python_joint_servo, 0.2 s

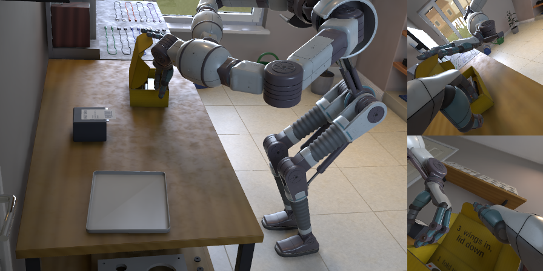R joints 107 54 -106 129 -39 -69 109, 721 -91 911, 83 20 -52, 50 13 86, 34, tips 72 128 92, 38 176 120, 6 188 127. L joints 108 46 -82 99 109 -55 -54, 718 61 849, 9 -11 -99, 9 99 -10, 42, tips 21 -27 153, 30 -90 155, 6 -89 154. Torso joints 354. Base. Camera 1028 1817 1633, -24 -85 -48, -97 22 9
right.servo_j([1.861, 0.947, -1.851, 2.249, -0.683, -1.197, 1.909])
right.gripper.move(0.034)
right.move_thumb(0.072, 0.128, 0.092)
right.move_index(0.038, 0.176, 0.120)
right.move_middle(0.006, 0.188, 0.127)
left.servo_j([1.891, 0.795, -1.440, 1.724, 1.906, -0.967, -0.936])
left.gripper.move(0.042)
left.move_thumb(0.021, -0.027, 0.153)
left.move_index(0.030, -0.090, 0.155)
left.move_middle(0.006, -0.089, 0.154)
torso.move(0.354)
base.move(0.000, 0.000, 0.000)

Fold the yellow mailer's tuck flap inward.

right.servo_j([1.854, 0.944, -1.855, 2.234, -0.673, -1.174, 1.908])
right.gripper.move(0.032)
right.move_index(0.039, 0.174, 0.123)
right.move_middle(0.006, 0.187, 0.128)
left.servo_j([1.890, 0.786, -1.451, 1.712, 1.898, -0.976, -0.934])
left.gripper.move(0.045)
left.move_index(0.029, -0.090, 0.155)
left.move_middle(0.005, -0.095, 0.157)
